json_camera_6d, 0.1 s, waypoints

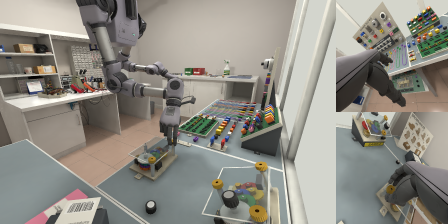R 26 115 626, 1 95 31, -22 31 -93, 30, tips 15 25 124, 22 69 125, 5 71 125, -11 40 66, -27 38 59. L 60 -187 1207, 25 94 25, -94 17 29, 96, tips 15 12 123, 26 -105 124, 5 -106 125, -16 -106 122, -40 -102 103. Base. Camera 391, -1 -95 -31
{"right": {"position": [0.026, 0.115, 0.626], "rotation": [0.974, 0.063, -0.216, -0.225, 0.306, -0.925], "gripper": 0.030, "thumb": [0.015, 0.025, 0.124], "index": [0.022, 0.069, 0.125], "middle": [0.005, 0.071, 0.125], "ring": [-0.011, 0.040, 0.066], "little": [-0.027, 0.038, 0.059]}, "left": {"position": [0.060, -0.187, 1.207], "rotation": [-0.228, 0.310, -0.923, -0.942, 0.169, 0.289], "gripper": 0.096, "thumb": [0.015, 0.012, 0.123], "index": [0.026, -0.105, 0.124], "middle": [0.005, -0.106, 0.125], "ring": [-0.016, -0.106, 0.122], "little": [-0.040, -0.102, 0.103]}, "base": [0.000, 0.000, 0.000]}

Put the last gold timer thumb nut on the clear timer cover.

{"right": {"position": [0.025, 0.097, 0.620], "rotation": [0.973, 0.059, -0.221, -0.229, 0.309, -0.923], "gripper": 0.032, "thumb": [0.014, 0.024, 0.124], "index": [0.023, 0.068, 0.125], "middle": [0.005, 0.071, 0.125], "ring": [-0.012, 0.040, 0.065], "little": [-0.027, 0.038, 0.060]}, "left": {"position": [0.060, -0.187, 1.207], "rotation": [-0.228, 0.310, -0.923, -0.942, 0.169, 0.289], "gripper": 0.096, "thumb": [0.015, 0.012, 0.123], "index": [0.026, -0.105, 0.124], "middle": [0.005, -0.106, 0.125], "ring": [-0.016, -0.106, 0.122], "little": [-0.040, -0.102, 0.103]}, "base": [0.000, 0.000, 0.000]}
